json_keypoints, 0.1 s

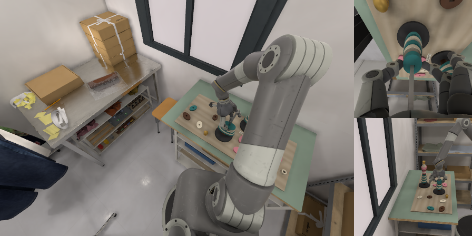R 511 -61 141, -21 -40 -89, 89 -46 0, 45, tips 0 -36 176, 30 95 176, 0 32 177, -30 95 177. Base. Camera 10 170 869, 55 11 -83, 19 -98 0
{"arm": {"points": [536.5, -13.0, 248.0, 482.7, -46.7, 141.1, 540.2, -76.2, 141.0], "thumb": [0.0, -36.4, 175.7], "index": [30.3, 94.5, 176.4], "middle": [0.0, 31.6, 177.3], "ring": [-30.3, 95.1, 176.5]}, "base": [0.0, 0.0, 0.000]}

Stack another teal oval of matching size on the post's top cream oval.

{"arm": {"points": [536.1, -13.6, 239.5, 489.5, -50.6, 132.3, 533.6, -73.2, 132.4], "thumb": [0.0, -27.6, 174.1], "index": [30.3, 94.9, 176.8], "middle": [0.0, 23.0, 175.7], "ring": [-30.3, 94.9, 176.7]}}
